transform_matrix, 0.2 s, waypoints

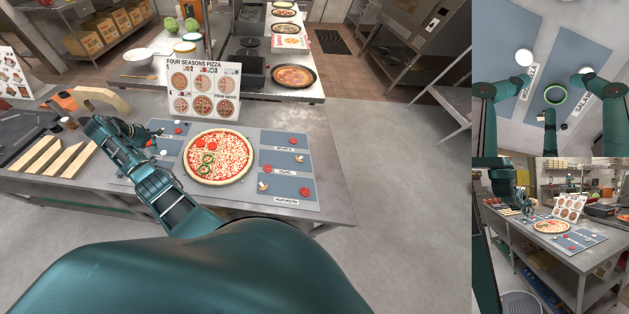R 324 543 81, 0 0 -100, -99 -12 0, 63, tips 0 -40 152, 35 20 152, -35 20 152. Base. Head 23 55. Camera 96 29 650, 53 22 -82, 39 -92 0
matrix: 0.124 -0.992 0.005 0.324 -0.992 -0.124 -0.004 0.543 0.005 -0.004 -1.000 0.081; gripper: 0.063; thumb: 0.000 -0.040 0.152; index: 0.035 0.020 0.152; middle: -0.035 0.020 0.152
base: 0.000 0.000 0.000
head: 0.402 0.959

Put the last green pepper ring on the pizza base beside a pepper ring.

matrix: 0.159 -0.987 0.001 0.297 -0.987 -0.159 0.004 0.565 -0.004 -0.002 -1.000 0.075
